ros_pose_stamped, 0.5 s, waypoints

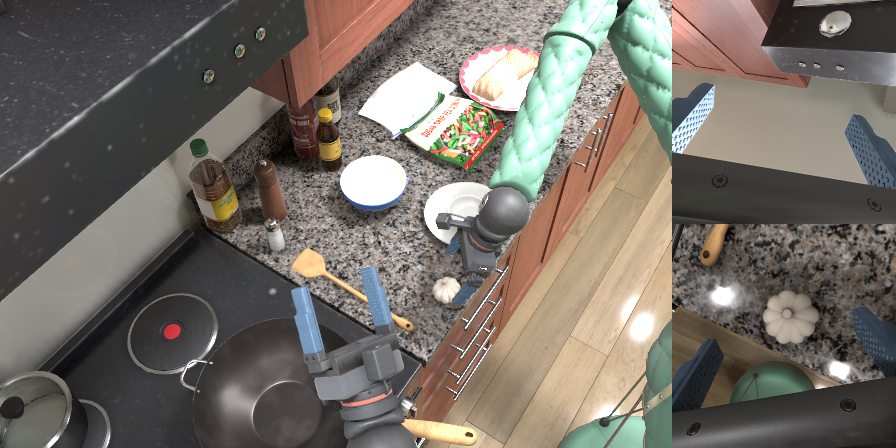R 584 -73 85, 34 11 -93, 31 -95 0, 109. L 682 287 550, 43 -69 58, 43 72 54, 110. Camera 504 674 1212, 25 -57 -79, -95 -30 -8
right_pose: {position: {x: 0.5839, y: -0.0732, z: 0.0848}, orientation: {x: -0.971, y: -0.154, z: -0.181, w: 0.028}}
right_gripper: {position: 0.1090}
left_pose: {position: {x: 0.6820, y: 0.2867, z: 0.5497}, orientation: {x: 0.351, y: 0.297, z: -0.127, w: 0.879}}
left_gripper: {position: 0.1100}

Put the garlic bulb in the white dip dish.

right_pose: {position: {x: 0.5982, y: -0.0703, z: 0.0484}, orientation: {x: -0.971, y: -0.154, z: -0.180, w: 0.028}}
right_gripper: {position: 0.0800}
left_pose: {position: {x: 0.6840, y: 0.2867, z: 0.5487}, orientation: {x: 0.351, y: 0.298, z: -0.128, w: 0.878}}
